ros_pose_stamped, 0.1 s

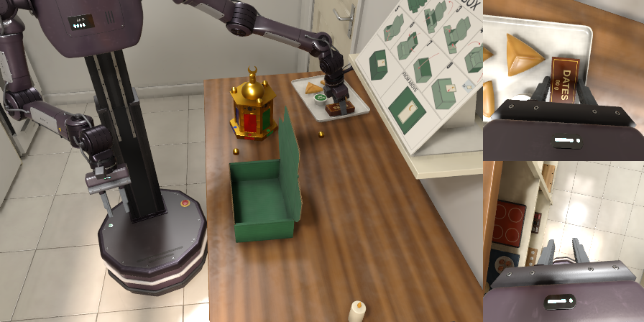R 501 -73 942, 40 0 -92, 0 -100 0, 35. L 246 798 882, 3 29 -96, 99 -11 0, 53. Base. Camera 1338 6 1796, -70 24 -67, 36 93 -4
right_pose: {position: {x: 0.5010, y: -0.0733, z: 0.9418}, orientation: {x: -0.979, y: -0.001, z: -0.202, w: 0.002}}
right_gripper: {position: 0.0348}
left_pose: {position: {x: 0.2462, y: 0.7979, z: 0.8823}, orientation: {x: -0.736, y: -0.661, z: -0.109, w: 0.100}}
left_gripper: {position: 0.0527}
base: {forward: 0.0000, left: 0.0000, turn_left: 0.000}

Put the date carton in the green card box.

right_pose: {position: {x: 0.5008, y: -0.0735, z: 0.9419}, orientation: {x: -0.979, y: -0.001, z: -0.202, w: 0.002}}
left_pose: {position: {x: 0.2458, y: 0.7969, z: 0.8816}, orientation: {x: -0.736, y: -0.661, z: -0.108, w: 0.100}}
left_gripper: {position: 0.0496}
base: {forward: 0.0001, left: -0.0001, turn_left: 0.000}
